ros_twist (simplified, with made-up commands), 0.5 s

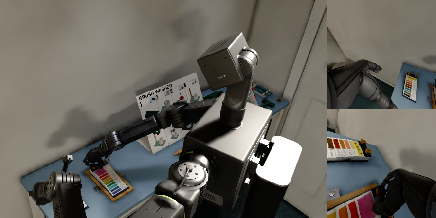R 617 -54 42, 0 0 -100, 96 26 1, 14, tips 15 20 90, 15 58 92, 5 37 59, -8 35 52, -18 34 47. L 461 303 331, 17 -56 -81, -84 -51 18, 81, tips 12 11 103, 20 -89 104, 5 -90 106, -8 -34 55, -18 -33 50. Base. Camera -125 761 1157, 37 -72 -58, -86 -51 8

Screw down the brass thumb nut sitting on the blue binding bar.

right_twist: {linear: {x: 0.000, y: 0.000, z: 0.000}, angular: {x: 0.00, y: 0.00, z: 0.00}}
right_gripper: {position: 0.002}
right_thumb: {thumb_x: -0.011, thumb_y: 0.018, thumb_z: -0.001}
right_index: {index_x: 0.009, index_y: -0.021, index_z: -0.003}
right_middle: {middle_x: 0.000, middle_y: 0.000, middle_z: 0.000}
right_ring: {ring_x: 0.000, ring_y: 0.000, ring_z: 0.000}
right_little: {little_x: 0.000, little_y: 0.000, little_z: 0.000}
left_twist: {linear: {x: 0.000, y: 0.000, z: 0.000}, angular: {x: 0.00, y: 0.00, z: 0.00}}
left_gripper: {position: 0.081}
left_thumb: {thumb_x: 0.000, thumb_y: 0.000, thumb_z: 0.000}
left_index: {index_x: 0.000, index_y: 0.000, index_z: 0.000}
left_middle: {middle_x: 0.000, middle_y: 0.000, middle_z: 0.000}
left_ring: {ring_x: 0.000, ring_y: 0.000, ring_z: 0.000}
left_little: {little_x: 0.000, little_y: 0.000, little_z: 0.000}
cmd_vel: {linear: {x: 0.000, y: 0.000}, angular: {z: 0.000}}
